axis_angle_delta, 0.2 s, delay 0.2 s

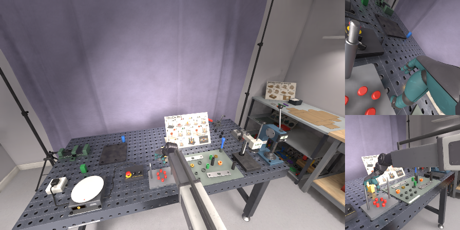R 813 162 924, 5 -1 -100, 81 59 4, 73, tips 15 3 122, 24 91 123, 6 91 123, -8 32 78, -18 31 69. Base. Camera 45 161 1720, 88 -11 -47, -12 -99 0

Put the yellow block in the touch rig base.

position: 6.1 -1.5 0.8; rotation: -0.07 -0.26 -0.96 11.3; gripper: 7.4; thumb: 0.0 0.0 0.0; index: 0.0 0.1 0.0; middle: 0.0 0.1 0.0; ring: 0.0 0.0 0.0; little: 0.0 0.1 0.2
